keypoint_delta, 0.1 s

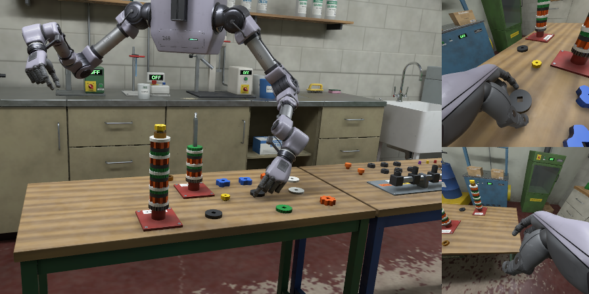R -595 170 1478, 45 89 4, 0 5 -100, 40, tips 15 9 124, 24 84 126, 5 43 74, -11 40 66, -27 38 59. L 163 480 1340, -43 89 15, 24 -5 97, 40, tips 15 -8 124, 24 -84 126, 5 -43 74, -11 -40 66, -27 -38 60. Base. Camera 493, 1 24 97, 100 -6 0

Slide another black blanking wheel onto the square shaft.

R500500500500500496500500505t500500500i499500500m500500499r500500500l500500500 L499500500500500496504500505t500496500i500505500m500500499r500500500l500500500 B500500500
